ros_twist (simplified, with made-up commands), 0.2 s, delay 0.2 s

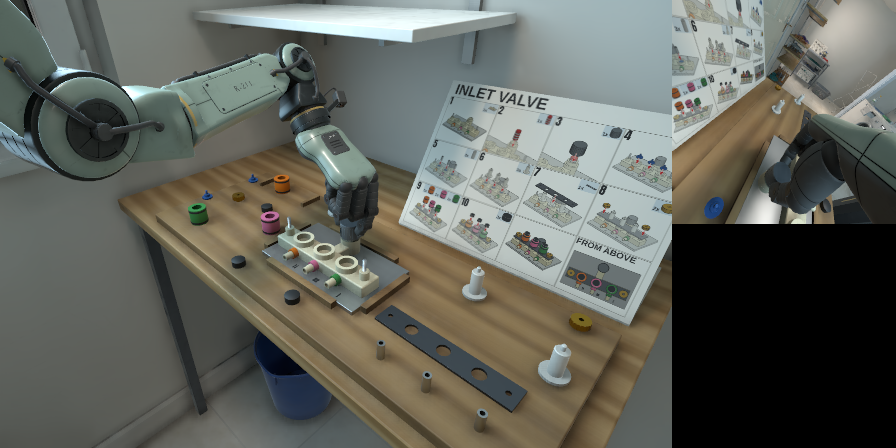R 424 -434 86, 0 0 -100, -83 -56 0, 16, tips 20 31 149, 20 79 149, 8 53 76, -14 51 67. Base. Camera -176 -351 448, 85 -8 -52, -11 -99 -2

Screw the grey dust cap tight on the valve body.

twist: {linear: {x: 0.000, y: -0.003, z: -0.004}, angular: {x: 0.00, y: 0.00, z: 1.45}}
gripper: {position: 0.019}
thumb: {thumb_x: -0.002, thumb_y: -0.005, thumb_z: 0.000}
index: {index_x: 0.000, index_y: 0.006, index_z: 0.002}
middle: {middle_x: 0.000, middle_y: 0.000, middle_z: 0.000}
ring: {ring_x: 0.000, ring_y: 0.000, ring_z: 0.000}
cmd_vel: {linear: {x: 0.000, y: 0.000}, angular: {z: 0.00}}
